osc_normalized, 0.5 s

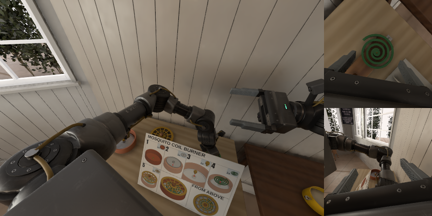R 463 8 488, -23 97 -7, 92 24 30, 110. L 548 -10 88, 27 -28 -92, -71 -70 0, 110. Camera 121 48 694, 64 43 -64, 56 -83 0

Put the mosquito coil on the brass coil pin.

[0.000, 0.000, 0.000, 0.000, 0.000, 0.000, -1.00, 0.067, -0.067, -0.204, 0.000, 0.000, 0.000, -0.99]
